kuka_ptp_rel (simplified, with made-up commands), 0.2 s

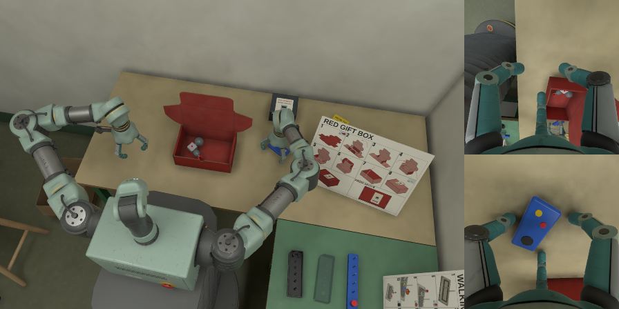R joints 82 36 -99 62 -115 88 31, 606 -311 775, 0 1 -100, -86 51 0, 95, tips 0 -55 147, 49 28 147, -47 28 146. L joints 99 52 -86 127 -119 118 75, 387 229 974, 0 0 -100, 77 64 0, 65, tips 0 40 147, 35 -20 147, -35 -20 146. Torso joints 313. Base. Camera -200 -277 2163, 47 10 -88, 21 -98 0

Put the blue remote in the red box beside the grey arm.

R: PTP_REL {A1 -0.01, A2 -0.04, A3 -0.02, A4 -0.11, A5 0.04, A6 -0.01, A7 -0.07}
R: GRIP(89.9)
R: SET_thumb({thumb_x 0.0, thumb_y 3.8, thumb_z 0.0})
R: SET_index({index_x -2.7, index_y -1.9, index_z -0.1})
R: SET_middle({middle_x 4.4, middle_y -2.1, middle_z 0.0})
L: PTP_REL {A1 -0.01, A2 -0.03, A3 -0.02, A4 -0.06, A5 -0.01, A6 0.00, A7 -0.03}
L: GRIP(64.2)
